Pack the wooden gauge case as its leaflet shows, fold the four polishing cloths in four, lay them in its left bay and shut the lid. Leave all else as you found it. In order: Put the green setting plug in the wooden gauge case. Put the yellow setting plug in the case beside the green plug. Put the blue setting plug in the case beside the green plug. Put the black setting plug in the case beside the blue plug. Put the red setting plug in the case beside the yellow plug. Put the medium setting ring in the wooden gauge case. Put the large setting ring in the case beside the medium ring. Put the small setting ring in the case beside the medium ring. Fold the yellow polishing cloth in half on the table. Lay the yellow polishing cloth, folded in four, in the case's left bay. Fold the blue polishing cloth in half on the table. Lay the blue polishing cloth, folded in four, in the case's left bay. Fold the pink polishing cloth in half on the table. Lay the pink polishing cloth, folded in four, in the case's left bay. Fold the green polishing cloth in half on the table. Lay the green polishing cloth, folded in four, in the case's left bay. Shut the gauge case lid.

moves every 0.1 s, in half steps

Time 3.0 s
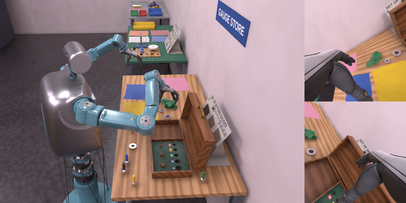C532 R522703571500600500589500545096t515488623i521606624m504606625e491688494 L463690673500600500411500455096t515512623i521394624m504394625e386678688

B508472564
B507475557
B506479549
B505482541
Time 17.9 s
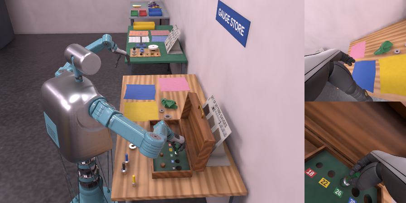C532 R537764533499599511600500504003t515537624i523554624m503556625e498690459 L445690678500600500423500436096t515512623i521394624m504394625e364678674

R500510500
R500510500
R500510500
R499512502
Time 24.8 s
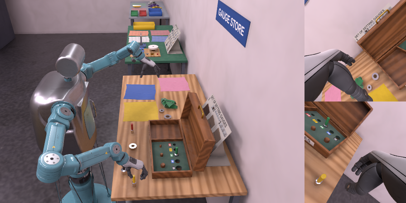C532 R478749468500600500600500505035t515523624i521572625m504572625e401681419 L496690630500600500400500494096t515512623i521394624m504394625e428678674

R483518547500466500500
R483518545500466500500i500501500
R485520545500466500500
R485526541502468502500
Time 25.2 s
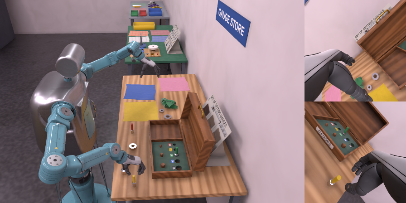C532 R475753477500600500596500529036t515521624i521572625m504572625e402683420 L496690630500600500400500494096t515512623i521394624m504394625e428678674

R490532535502474502500
R495544522500484500500
R497554510
R498562504
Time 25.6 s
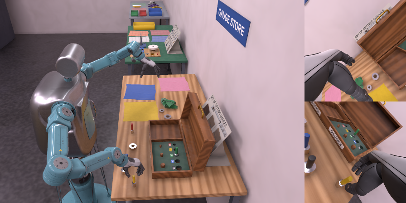C532 R474763481500600500592500538036t515521624i521573625m504572625e406688421 L496690630500600500400500494096t515512623i521394624m504394625e428678674

R500566502
R500552500
R500532500
R500514500
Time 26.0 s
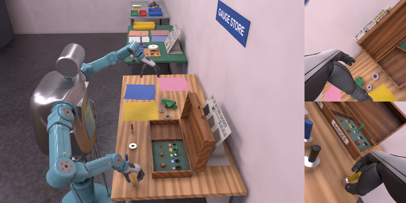C532 R474772482500600500592500538036t515521624i521573625m504572625e408693422 L496690630500600500400500494096t515512623i521394624m504394625e428678674

R498506500
hold
Rt500502500i500498500m500497500
Rt500504500i500495500m500495500
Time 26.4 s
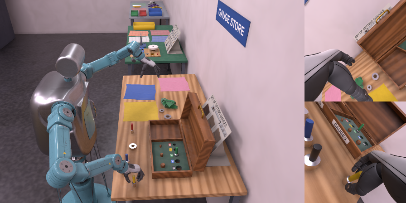C532 R474773482500600500592500538035t515522624i521572625m504571625e408693422 L496690630500600500400500494096t515512623i521394624m504394625e428678674

Rm500495500
Rt500504500i500495500m500495500
Rt500503500i500495500m500495500
Rt500503500i500495500m500495500
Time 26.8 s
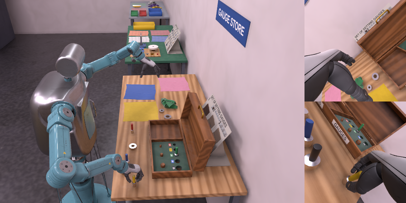C532 R474773482500600500592500538025t515526624i521566625m504565625e408693422 L496690630500600500400500494096t515512623i521394624m504394625e428678674

Rt500503500i500495500m500495500
Rt500503500i500495500m500495500
Rt500503500i500495500m500495500
Rt500504500i500495500m500494500
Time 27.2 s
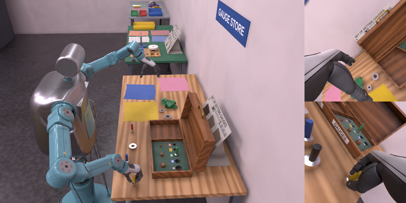C532 R474773481500600500592500538015t515529624i521560625m504559626e408693422 L496690630500600500400500494096t515512623i521394624m504394625e428678674

Rt500504500i500495500m500494500
Rt500504500i500495500m500494500
Rt500501500i500495500m500499499
Rt500504499i500497499m501497499
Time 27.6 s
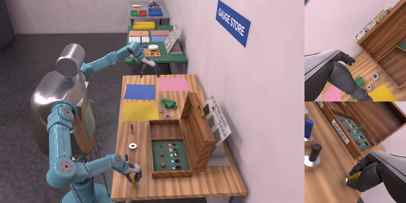C532 R474773482500600500592500538009t516531625i521555626m504555626e408693422 L496690630500600500400500494096t515512623i521394624m504394625e428678674

Rt501515495i499491496m501494497
Rt502525491i499486493m501491496
Rt502520493i499489495m500493496
Ri499489495m500492496
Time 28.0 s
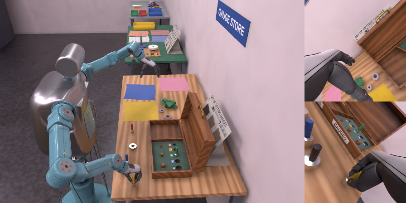C532 R474773481500600500592500538005t516534624i522553625m504554626e408693422 L496690630500600500400500494096t515512623i521394624m504394625e428678674

hold
hold
R502478500
R504454500
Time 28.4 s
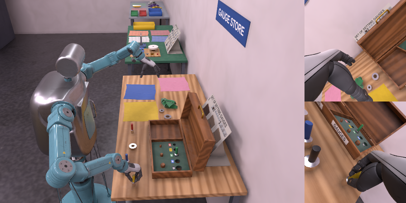C532 R474770481500600500593500538005t516534624i522553625m503554626e408692422 L496690630500600500400500494096t515512623i521394624m504394625e428678674

R506432502
R509422509t501519493i498489495m502491495
R518432525500502500500t502522491i498487494m502490495
R531450542500504500500t502525490i498485493m501489494
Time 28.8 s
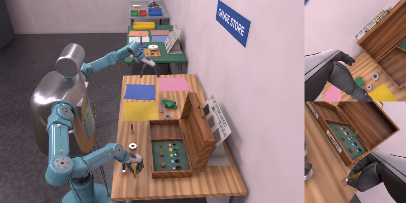C532 R477756485500600500593500537005t516534624i521553625m504554626e407688421 L496690630500600500400500494096t515512623i521394624m504394625e428678674

R544472559500506500500t502526489i499484493m501488494
R551488572500506500500e580540537
R555496578500506500500
R557496580500506500500t502524490i495489495m500485492
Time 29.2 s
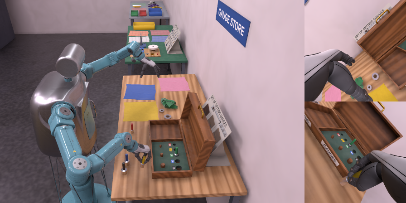C532 R488753500499600500594501533000t516538622i524546622m505558627e423696429 L496690630500600500400500494096t515512623i521394624m504394625e428678674

R557496580500508500500i495494497m500482490
R555498580500508498500
R555498580500506498500t505520492m504481490
R555498580500506498500
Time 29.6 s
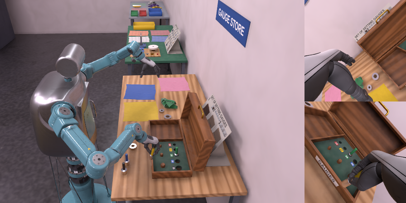C532 R498753514500600500596500529000t514539622i520547623m501558627e439704443 L496690630500600500400500494096t515512623i521394624m504394625e428678674

R555496580500506500500t505519492m504483491
R555496578500506500500t504521491i500492496m497481490e555506582
R557500576500508498500t505521491i500487494m498492497e549502581
R559502572500508498500
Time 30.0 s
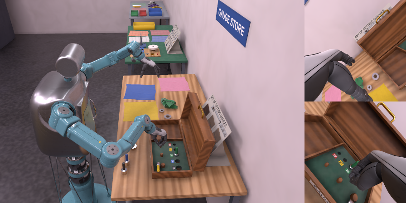C532 R511752533500600500597500523000t513542622i520548623m504549624e451706460 L496690630500600500400500494096t515512623i521394624m504394625e428678674

R552502556t502499502i501502502m500502502
R528500526t502500502
R508500505t502501502i501502502
hold
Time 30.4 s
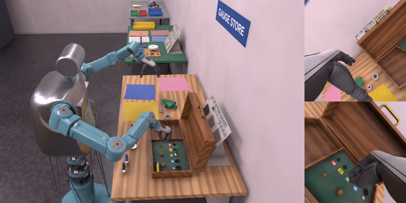C532 R517752538500600500598500522000t514540624i521551626m504551625e455706470 L496690630500600500400500494096t515512623i521394624m504394625e428678674

Rt502503499i499498499m500498499
Rt502508497i499494497m500497499
R500500500t502504499i500497499m500498500
Rm500499500
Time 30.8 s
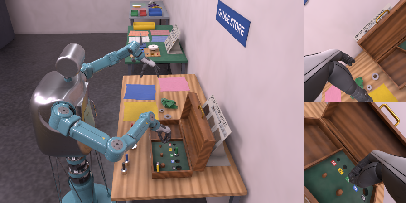C532 R517753538500600500598500522000t514541624i521550625m504550625e455706469 L496690630500600500400500494096t515512623i521394624m504394625e428678674

Rt501499501i500505502m500502501
Rt500483503i501517503m500514503
Rt500472503i503540502m500534504
Rt501452498i502544499m502545501
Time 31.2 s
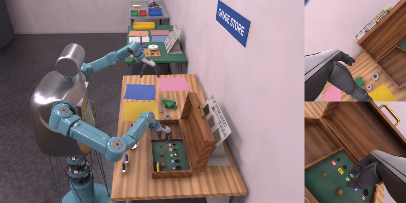C532 R517753538500600500598500522020t514529627i522564629m504563628e455706469 L496690630500600500400500494096t515512623i521394624m504394625e428678674

Rt501461497i502541496m503542498
Rt501472495m502526496
Rt500488497i500512497m501513497
Ri500505498
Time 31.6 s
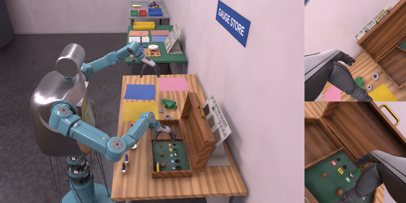C532 R517753538500600500598500522096t515489623i524604625m506605626e455706469 L496690630500600500400500494096t515512623i521394624m504394625e428678674

hold
hold
R497500482506502500500t500508501i500498500m500497499
R495498460514504503500t500514502i500494500m500491500
